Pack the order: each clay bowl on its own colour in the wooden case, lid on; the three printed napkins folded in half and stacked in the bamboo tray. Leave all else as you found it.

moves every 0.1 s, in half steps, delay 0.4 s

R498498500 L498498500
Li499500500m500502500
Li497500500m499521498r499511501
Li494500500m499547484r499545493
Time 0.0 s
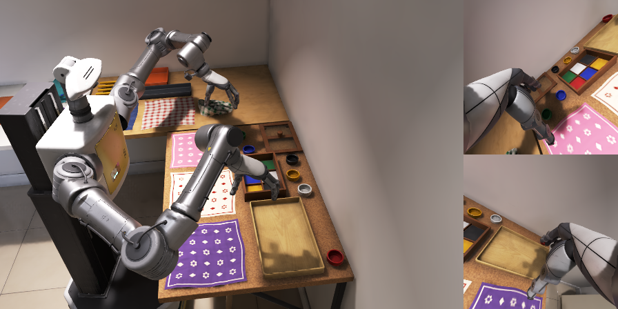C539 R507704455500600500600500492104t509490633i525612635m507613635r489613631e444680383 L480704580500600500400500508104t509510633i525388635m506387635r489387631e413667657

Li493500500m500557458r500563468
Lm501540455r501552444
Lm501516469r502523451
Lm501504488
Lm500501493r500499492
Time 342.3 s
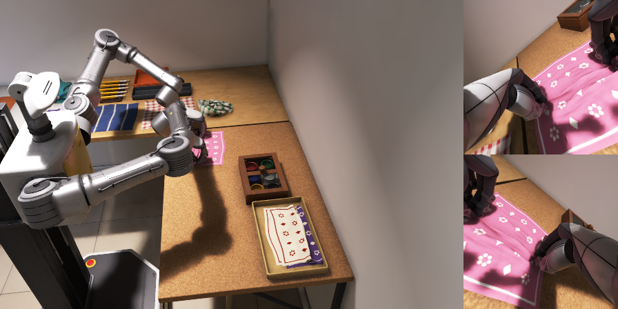C539 R453756560502600500600498510000t518549632i525564635m506560634r489558631e448684475 L450757603502600500401502490000t518453632i524439634m506440634r489443631e360658634

Rt499502499 Lt500497499
R496500497t499502499 Lt500497499
R496498497t499502499 L494500499t500497499i499505499
R496492497t499502499 L494496499t500497499
R498486498t499502499 L496490497t500496499
R500482498t499502499 L498482498t500496499
R500478498t499503499 L498476498t500495499m500501500r500501500
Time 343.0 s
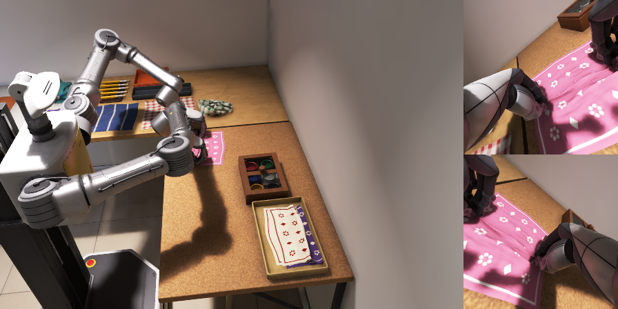C539 R453757560501600500600499510000t518549632i524562635m506560634r489557631e448684475 L450757603502600500401502490000t518453632i525439635m506441634r489444631e360658634

R500478498t499503499 L498476498t500495498i500505498
R500478498t499503499 L498478498t500495498
R500480498t499502499 L498480498t500495498
R498482498t499502499 L498480498t500495498
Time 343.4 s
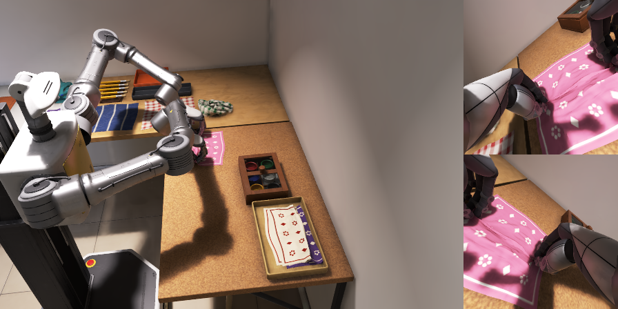C539 R453754560501600500599499510000t518548632i524561634m506559634r489557631e448683475 L450754604502600500401502490000t518454633i524440635m506441634r489444631e359658634

R498486498t499493502i501503501m501503501r500499500 L498484498t500495499
Rt499496503i501500502m501499502r500496500 Lt500495499
Rt499498502i501498501r500498500 Lt500495498
Rt500502501i500495500m500496501 Lt500495498m500501499r500501500
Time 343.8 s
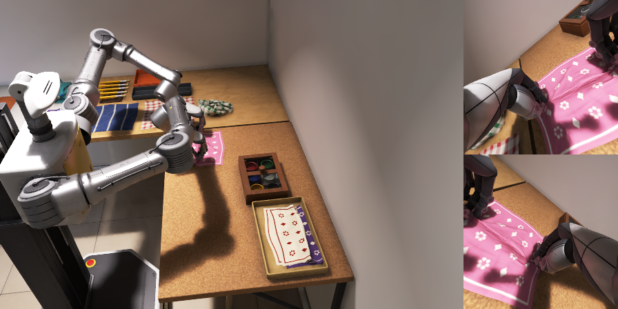C539 R453750560501600500600499510000t518548632i524561634m506559634r489557631e449680475 L449750603502600501401502490000t518453633i525440635m506442635r489445631e356657634

R498498498t500501500i500495500m500498500 L498498498t500495498i499506498m500502499
Rt500504499i499497499m500498499 Lt500495498
Rt501509497i499495498m500497498 Lt500495499
Rt500504499i499500499m500501500r500504500 L498496498t500495499
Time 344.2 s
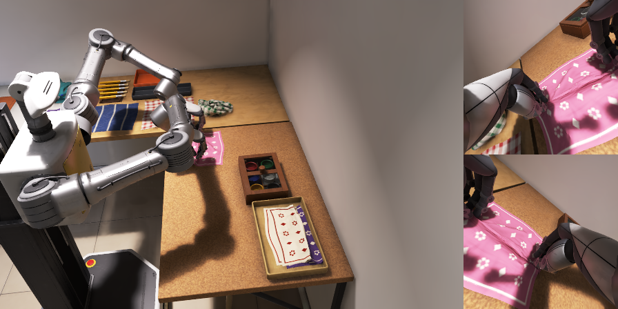C539 R453749560501600500600499510000t518545634i525560636m507558636r489555631e449679475 L450749603502600500400502490000t518453633i525440635m506442635r489445631e355657634

Rt498490500i501511500m500513501r500513501 L498494498t500495498
Rt497480500i501522501m500518501r500523500 L498492498t500495498
Rt496476500i500518500m500520500r500518500 L498490498t500495498
Rt497483500i499512500m500513500r500510499 L498488498t500494498
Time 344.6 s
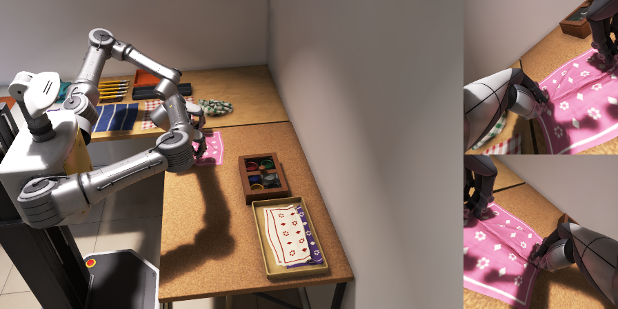C539 R453748560501600500599499510000t518547634i525558635m507556635r489555631e449679475 L450749603502600500400502490000t518453633i525440635m506442634r489446631e355657634

Rr500506500 L498486498t500494498
L498486498t500494498
L498486498t500494498
L498486498t500494498
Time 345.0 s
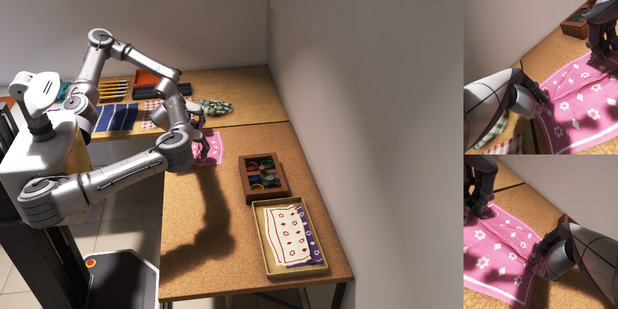C539 R453748560501600500600499510035t515526634i525577636m507577636r489577632e449679475 L450747603502600500401502490000t518454633i525440635m506442634r489446631e354657634

L498486498t500494498
L498488498t500494498
L498488498t500494498
L498486498t500494498
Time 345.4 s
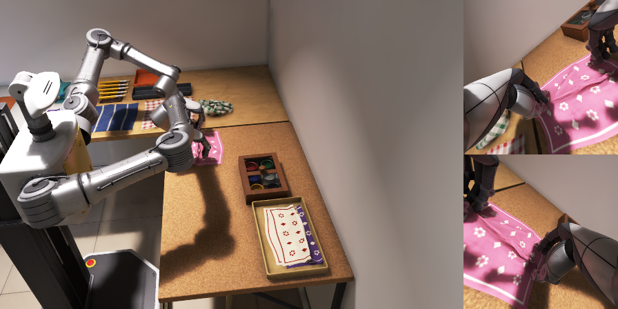C539 R453748560501600500600499510043t514521634i524580636m507580636r488581632e449679475 L450745603502600500401502490000t518453633i525440635m506442634r489446631e353657634

L498486498t500494498
L498490498t500494498
L498492498t500494498
Lt500494498
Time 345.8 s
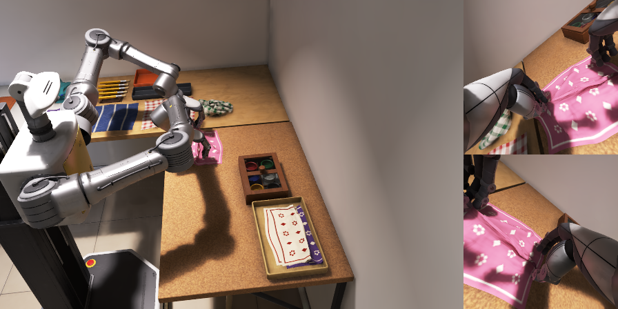C539 R453748560501600500600499510043t514521634i524580636m507580636r488581632e449679475 L450742603502600500401502490000t518453633i525440635m506442634r489446631e352657634

Lt500494498
Lt500494498
Lt500494498
Rt500502500i500498500m500498500r500499500 Lt500494498
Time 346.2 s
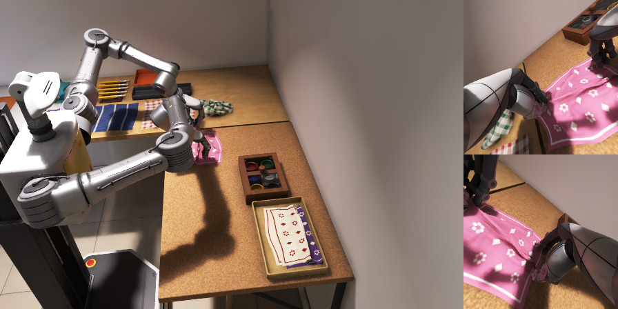C539 R453748560501600500600499510043t514521634i524580636m507580636r488581632e449679475 L450741603502600500401502490000t518453633i525440635m506442634r489446631e351657634

Rt500504499m499498499r500496500 Lt500494498
R496500497t501508499i500495499m499497499 Lt500494498
R496504499t500502500i500498500m500498500r500498500 L499500496t500494498
R494510499t500502500i500498500m500499500 L499500494t500494498
R494512499t500498500i500501500 L499500494t500494498
R494514501t500498500 L499500494t500494498
R494514499 L499500492t500494498
R496514499 L497502492t500494498
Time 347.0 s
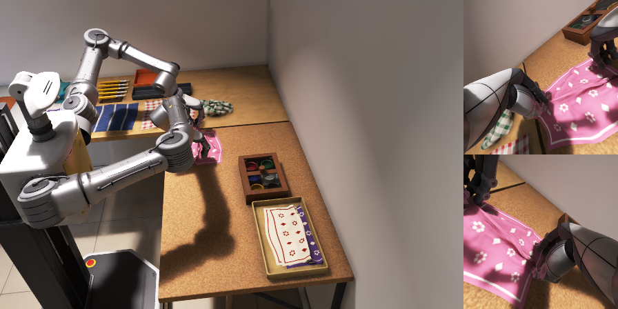C539 R453749560501600500599499510034t515527634i524576635m506577635r489578632e448680475 L450741603502600500401502490000t518453633i525440635m506442634r489446631e351657634

R498514498 L497502492t500494498
R498514498 L499500494t500494498
R498510498 L499498494t500494498
R498504498500500498500 L499498496t500494498
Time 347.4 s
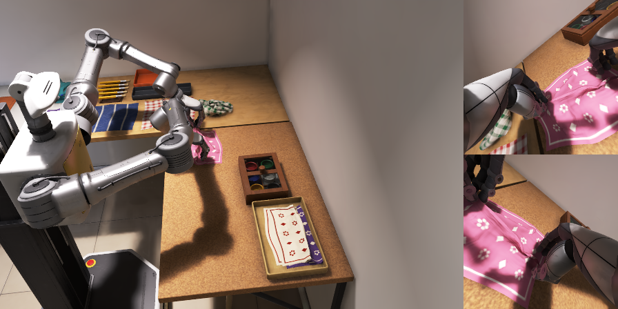C539 R452753560501600500600499510036t514525634i524577635m506577635r489578632e448682476 L450741602502600500401502490000t518453633i525440635m506442634r489446631e352657634

R496500497 Lt500494498
Lt500494498
Lt500494498
Lt500494498
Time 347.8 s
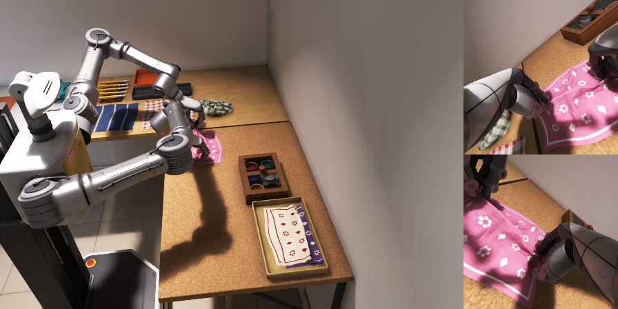C539 R452756560501600500600499510037t514524634i524577635m506577635r489578632e448683476 L450742601502600500401502490000t518453633i525440635m506442634r489446631e353657634

Lt500494498
R498500498 Lt500494498
Lt500494498
Lt500494498
Lt500494498
R500500500 Lt500494498
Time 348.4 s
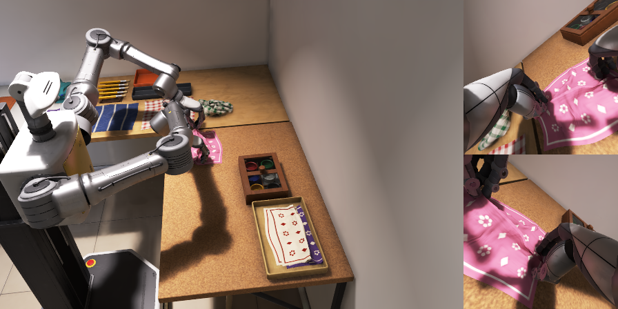C539 R452756560502600500599498510037t514524634i524577635m506577635r489578632e448683476 L450742601502600500401502490000t518453633i525440635m506442634r489446631e353657634

Rt500499500i500501500m500502500r500501500 Lt500494498
R498500498t500497500i500503500m500503500r500503500 Lt500494498
Rt500498500i500502500m500501500r500501500 Lt500494498
Rt499494500i500504500m500504500r500504500 Lt500494498
Rt499493501i500504500r500504500 Lt500494498
R498502498t499492501 Lt500494498
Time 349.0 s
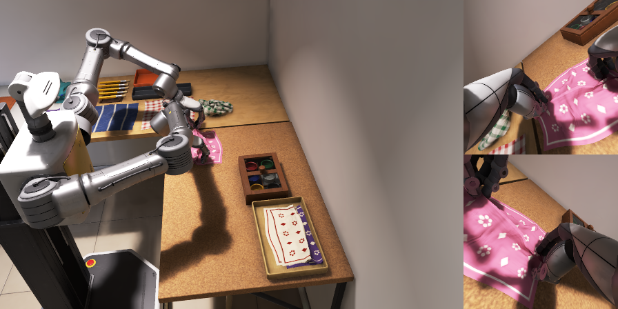C539 R452756560502600500599498510038t514524634i524577635m506578635r489578632e448684476 L450742601502600500401502490000t518453633i525440635m506442634r489446631e353657634

Rt499494501i501500500r500501500 Lt500494498
Rt498490500i500503500m500503500r500503500 Lt500494498
R496500497t498488500m500503500 Lt500494498
Rt498487500m500503500 Lt500494498
